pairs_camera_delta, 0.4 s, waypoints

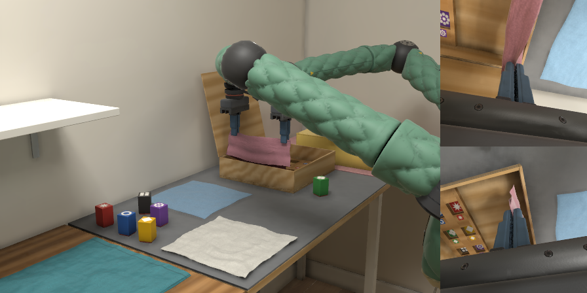R 212 -24 1658, 1 97 25, -61 20 -77, 2. L 53 -51 1775, 2 97 25, -61 21 -77, 2. Base. Camera 564, -1 -97 -25

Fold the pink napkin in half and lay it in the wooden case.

R: position x=+12 y=+33 z=+23 rotation rx=+0.1 ry=+0.0 rz=+0.0 grip=+3 | L: position x=+12 y=+32 z=+23 rotation rx=+0.1 ry=+0.0 rz=+0.0 grip=-2 | base forward=+0 left=+0 turn_left=+0.0
